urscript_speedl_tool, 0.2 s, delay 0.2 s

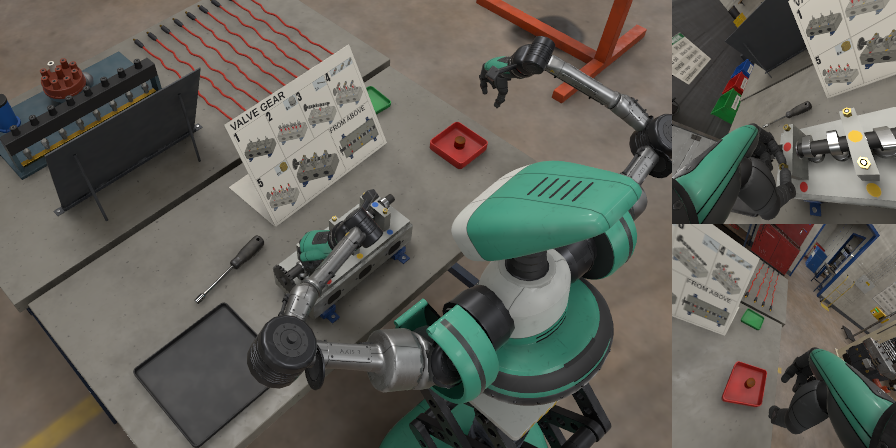R 362 1154 1270, 0 100 0, -43 0 90, 23, tips 15 21 125, 15 73 125, 6 44 74, -10 40 66, -21 39 59. L -57 1251 843, 1 100 -1, 94 -1 -35, 0, tips 18 -35 106, 19 -56 107, 7 -44 64, -10 -41 57, -22 -41 52. Base. Camera 1404, -1 80 61, 100 2 0

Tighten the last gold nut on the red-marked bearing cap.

speedl(in_tool([0.000, 0.000, 0.000, 0.00, 0.00, 0.00]), a=5) # right
rq_move(195) # right
set_thumb([0.000, 0.000, 0.000]) # right
set_index([0.000, 0.000, 0.000]) # right
set_middle([0.000, 0.000, 0.000]) # right
set_ring([0.000, 0.000, 0.000]) # right
set_little([0.000, 0.000, 0.000]) # right
speedl(in_tool([0.004, -0.008, 0.003, -0.01, 0.01, 1.91]), a=5) # left
rq_move(255) # left
set_thumb([0.000, 0.000, 0.000]) # left
set_index([0.000, 0.000, 0.000]) # left
set_middle([0.000, 0.000, 0.000]) # left
set_ring([0.002, -0.008, -0.005]) # left
set_little([0.000, 0.000, 0.000]) # left
set_base([0.000, 0.000, 0.00])
